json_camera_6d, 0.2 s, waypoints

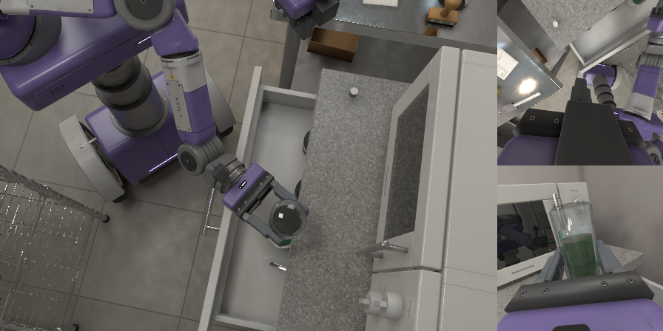R 73 106 805, 74 58 -33, -65 74 -16, 60. L 92 -230 754, 0 26 97, -83 54 -14, 0. Camera 1040, 0 -26 -97
{"right": {"position": [0.073, 0.106, 0.805], "rotation": [-0.153, -0.340, -0.928, -0.650, 0.742, -0.165], "gripper": 0.060}, "left": {"position": [0.092, -0.230, 0.754], "rotation": [0.556, 0.804, -0.212, -0.831, 0.537, -0.142], "gripper": 0.000}}

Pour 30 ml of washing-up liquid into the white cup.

{"right": {"position": [0.071, 0.105, 0.805], "rotation": [-0.157, -0.335, -0.929, -0.646, 0.746, -0.160], "gripper": 0.050}, "left": {"position": [0.091, -0.231, 0.753], "rotation": [0.556, 0.803, -0.215, -0.831, 0.537, -0.142], "gripper": 0.000}}
